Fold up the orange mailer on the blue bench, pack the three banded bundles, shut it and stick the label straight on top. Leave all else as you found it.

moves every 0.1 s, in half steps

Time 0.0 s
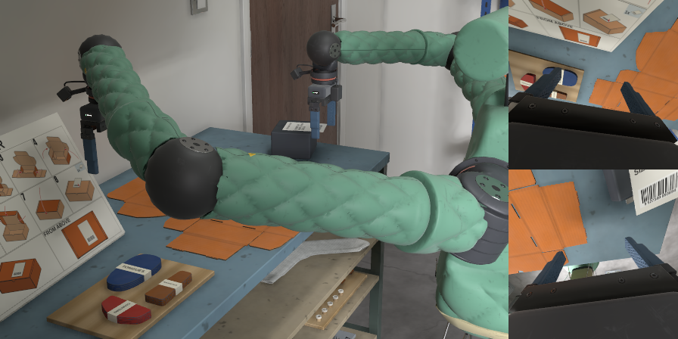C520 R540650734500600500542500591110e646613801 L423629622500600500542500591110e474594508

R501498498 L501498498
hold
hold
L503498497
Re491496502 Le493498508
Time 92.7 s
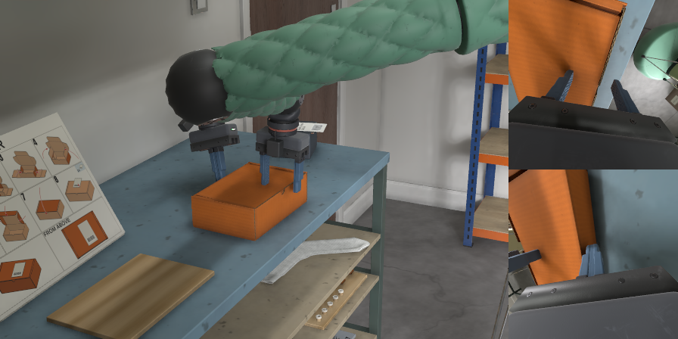C520 R476663678515592463414530540000e589574714 L510659658496600502587505450070e481568540

hold
hold
hold
R506494500
hold
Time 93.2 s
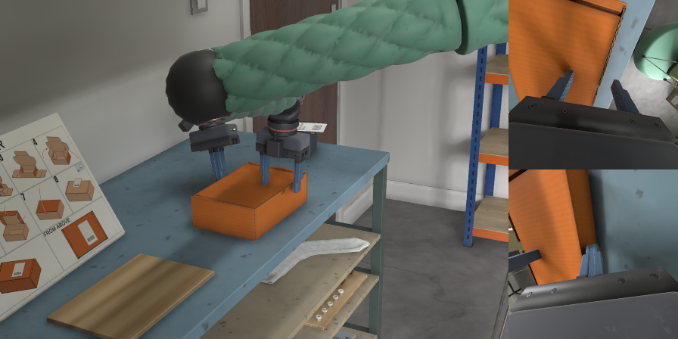C520 R476662678515592463414530540000e589575714 L510659658495600503587505450070e481568540

hold
hold
R497478503 L502482499499500498491
R493460510501500502500 L496458493499500496472
R501442525504502507500e497472511 L464440472506502494500
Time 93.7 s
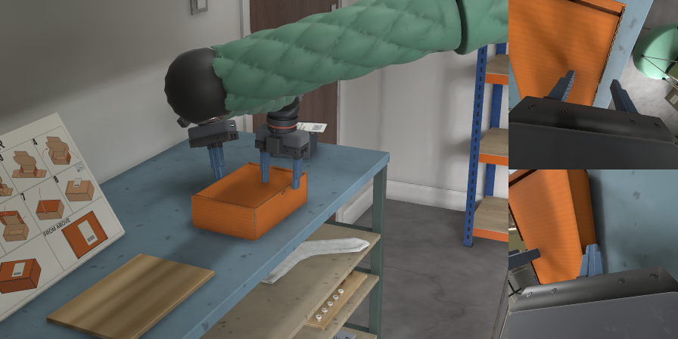C520 R475659679515592463414530540000e589573715 L509655658497600502587504450056e480567539

R518440543510502514510e520462544 L433440446513502491467
R546454562518502522507e554466577 L409450427518500489500
R571476576525502528505e584470596 L402460422518500489485
R586490589527504533500e603472602 L400466424518500489500
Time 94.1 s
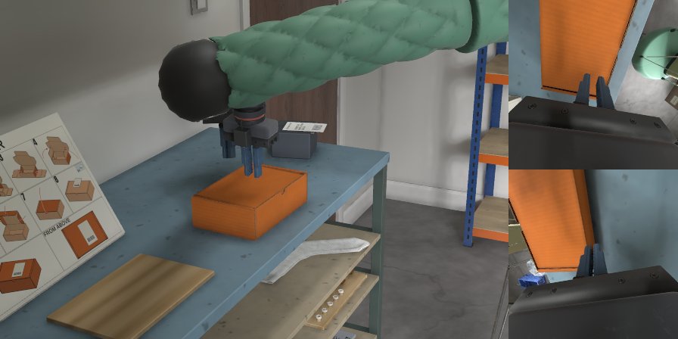C520 R482651691500597475411512544004e603563734 L492645645504599513587503450006e482559515

R588492589527502535507e606472593 L408468432518500489494
R587494591528502538500e609472583 L428476447515500492500
R586496589530502538504 L456484466510500495500
R587494591530504538500 L480492483
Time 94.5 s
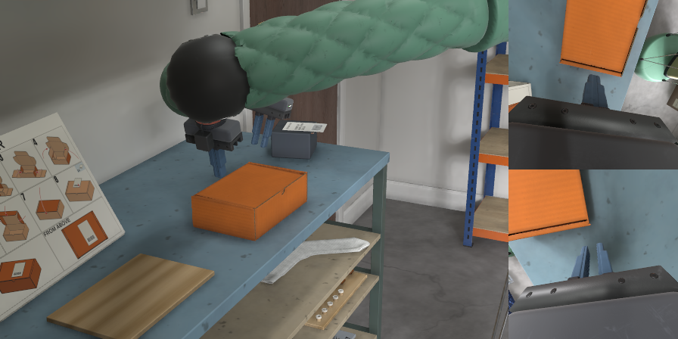C520 R500650710473596496414478545015e628555754 L477641633510597524587503450000e486555498

R586494589531504537503 L495496494
R589496592532504539500
R588494587532502539504
R590494588532502539500e627538528
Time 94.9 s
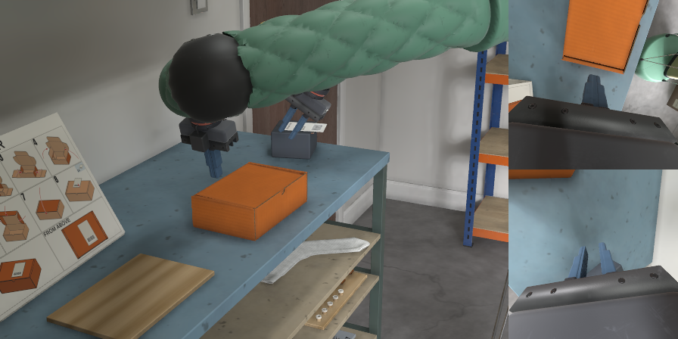C520 R518649728448584517425446538022e656557765 L476640632511596524587503450000e487554497

R588492587533502541503e630548519
R588492587533504541500e633556509
R589492586533504541504e632564498
R591490586533504541500e631562490
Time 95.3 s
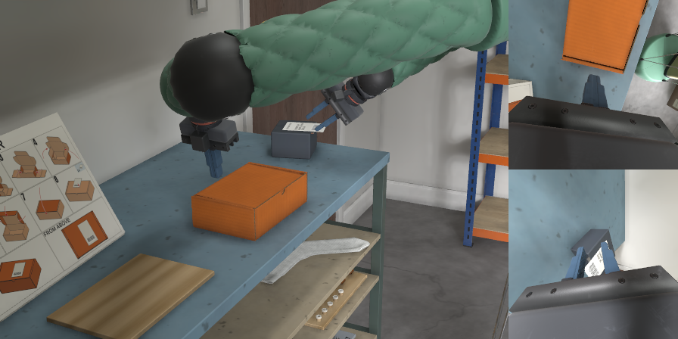C520 R536647746428559535446420524029e686566768 L476640632511596524587503450000e487554497

R591492584532504539500
R562510565524502530500 L502496501
R531536549517502520500
R502542528509502511500
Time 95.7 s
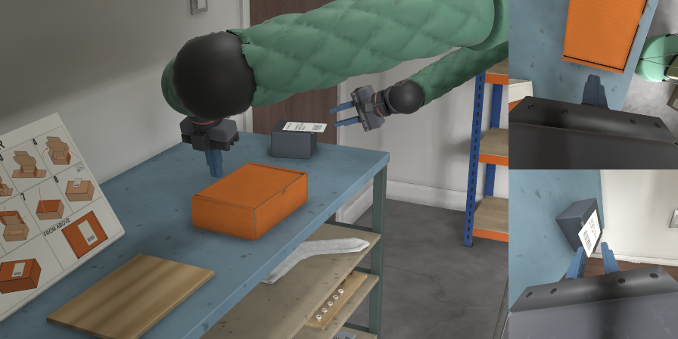C520 R549650760418535545465407509029e705577764 L476640632510597524587503450000e487555497

R493536515
R494518505
R500504500
hold
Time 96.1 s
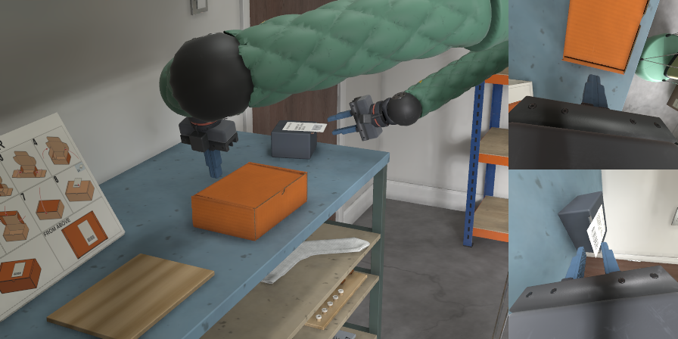C520 R548655762418533546467406508029e705581763 L475641633511596524587503450000e487555498

hold
hold
hold
hold
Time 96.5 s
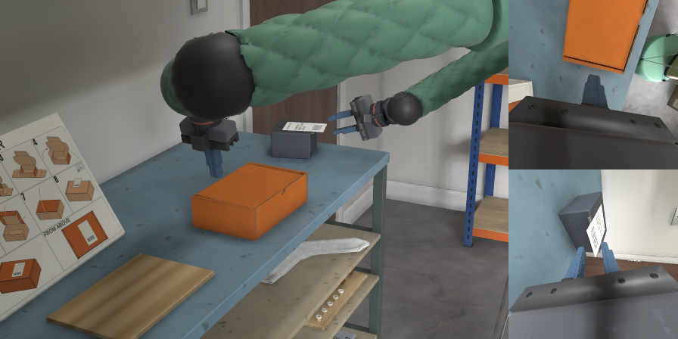C520 R548655762418533546467406508029e705581763 L476640633511596524587503450000e487555498

hold
hold
R502498499 L504496499
hold
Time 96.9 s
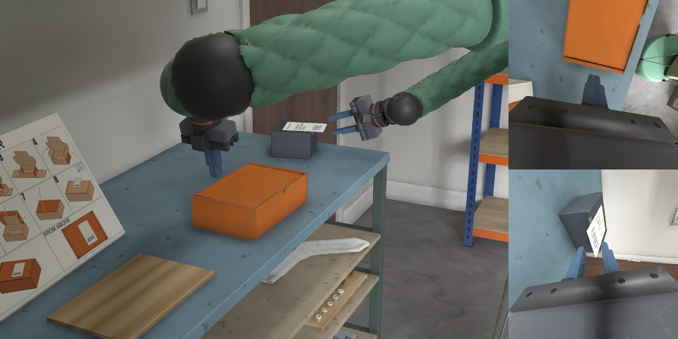C520 R548655762418533546467406508029e705581763 L476640633511596524587503450000e487555498

hold
R502498501
L502496501
R494502505
R481508515e466502502
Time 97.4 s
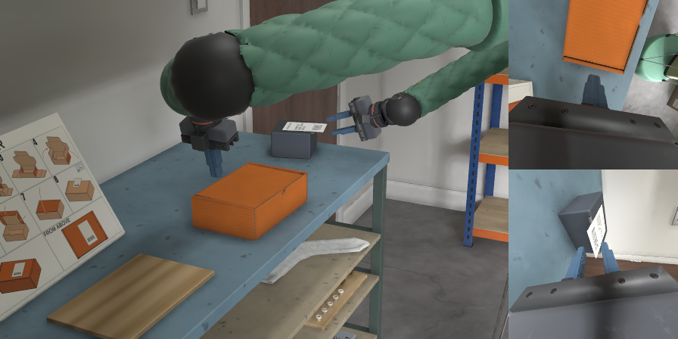C520 R547656763418533546467406508029e704582763 L476640633511596524587503450000e487555498

R471512520e458508500
R469510520e459512498
R479508513
R491500508
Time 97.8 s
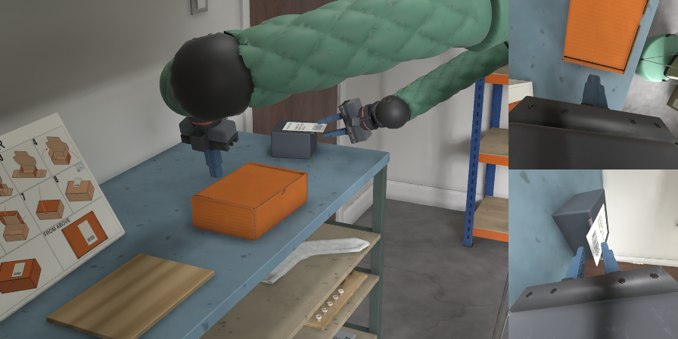C520 R541658767418533546467406508029e698583763 L476640633511596524587503450000e487555498

hold
R502496499
R502498499500500500471
R502498499
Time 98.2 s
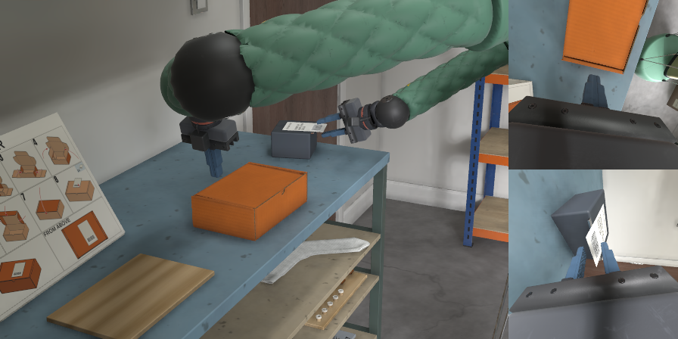C520 R541658767418533546467406508029e698583763 L476640633511596524587503450000e487555498

hold
hold
hold
hold
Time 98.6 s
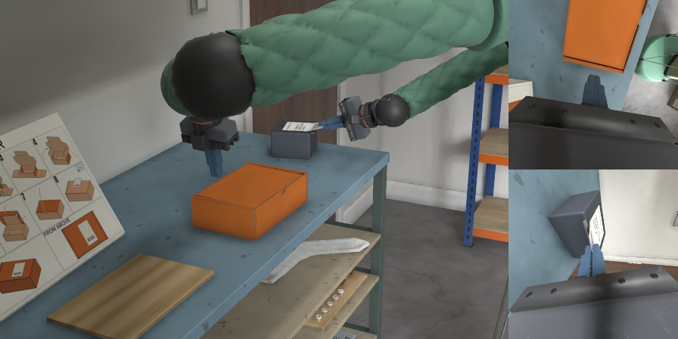C520 R541656767417532547468405508001e698583763 L476640632510596524587503450000e487555498

hold
hold
hold
hold
hold
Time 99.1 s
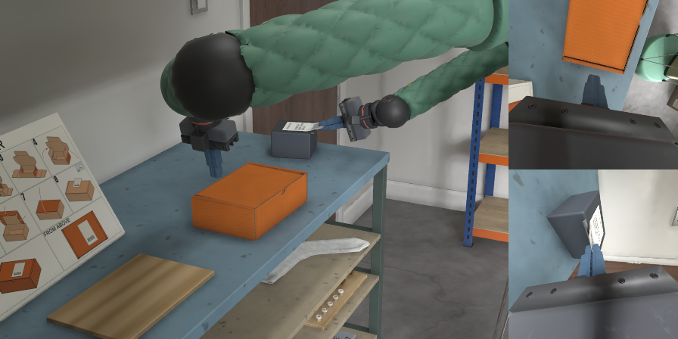C520 R541656767417530547469405507001e698583763 L476640633511596524587503450000e487555498

hold
hold
L504496501
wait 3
R502506499
R504496499
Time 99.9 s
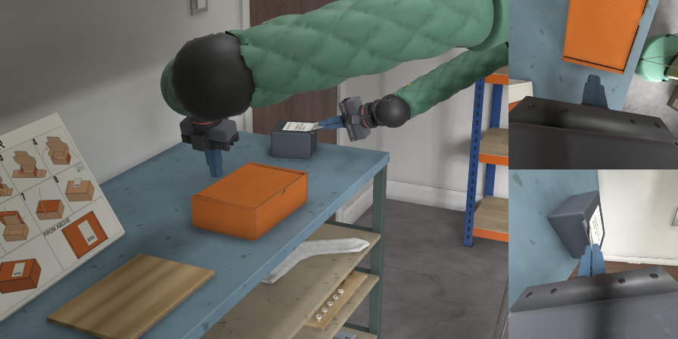C520 R541656767417531547469405508001e698583763 L476640633511596524587503450000e487555498

R506478500
R511456497
R520430496e512456514
R528420490e519454514
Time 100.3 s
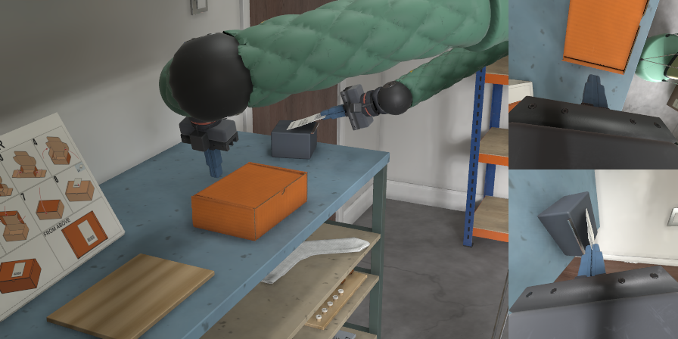C520 R543646766418533546467406508000e701578765 L476640633511596524587503450000e487555498

R523422473e509462511 L505494497
R510436453500502500500e492482506
R486456429500506500500e460502502
R468474413500508500500e432520498
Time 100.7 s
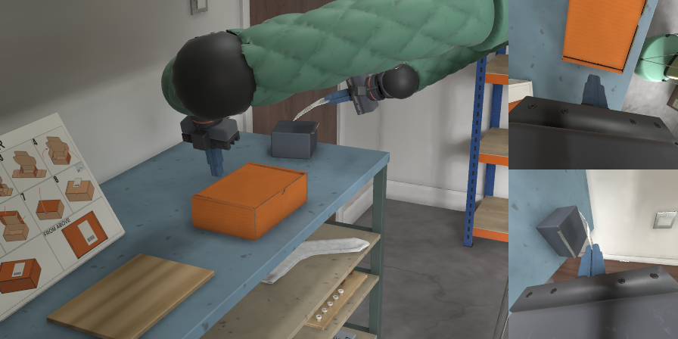C520 R544635757419533548467406509000e702572766 L476640632510596524587503450000e487555497

R459486402501508502500e416532493
R459488402501508502500
R458490397500508500500
R459492402500508500500e406540480
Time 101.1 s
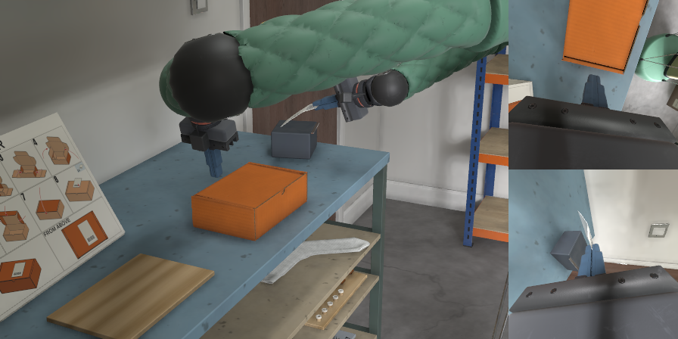C520 R535633737422533553468406510000e686579764 L476640633511596524587503450000e487555498

R458494404501508502500e401540474
R456496403501508502500e399542469
R456502403499508502500e398546463
R456502403500508500500e398548457
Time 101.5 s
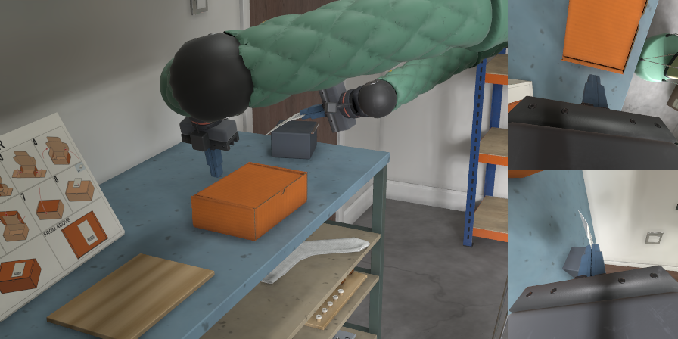C520 R525633715425532558469406512000e667587758 L476640633511596524587503450000e487555498

R456502403500508500500e398546450
R456502403499508502500e399544446
R458504404501508502500e401542441
R460504404502508501500e405542436
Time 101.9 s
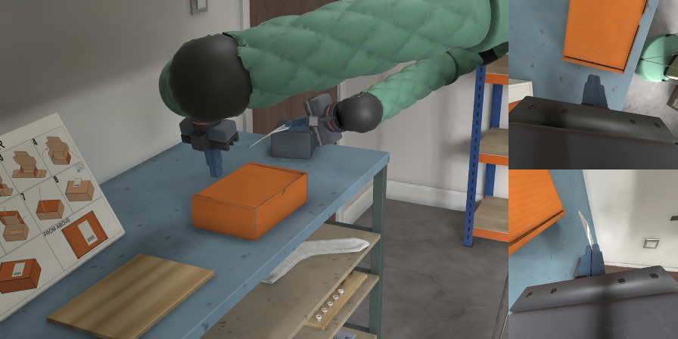C520 R515634694428531562471405513000e647596748 L476640633511596524587503450000e487555498

R458502404500508500500e404540429
R458504404500508500500e408538426
R461502402499508502500e411534423
R463500403499508502500e416530420
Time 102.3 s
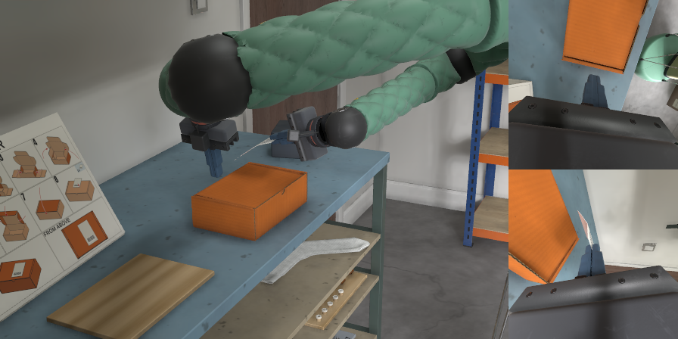C520 R505635674432531566472405515000e628604733 L476640633511596524587503450000e487555498

R467502415500506500500e428526426
R475506430500506500500e443524434
R491514455
R501518482
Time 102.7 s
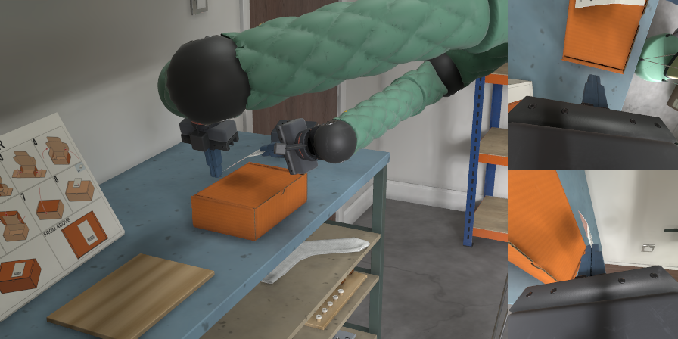C520 R501637661434531569473405516000e617609721 L476640632511596524587503450000e487555498

hold
R504502501
hold
R502498499
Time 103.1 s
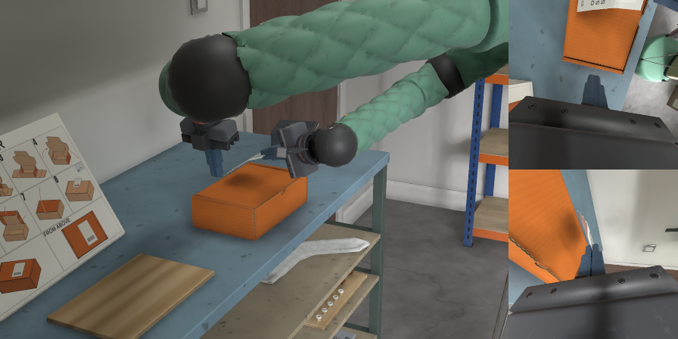C520 R501639661434531569473405516000e617610720 L476640633511597524587503450000e487555498

hold
hold
R506512500 L512496516497500503500
R509526498 L523494534493500504500
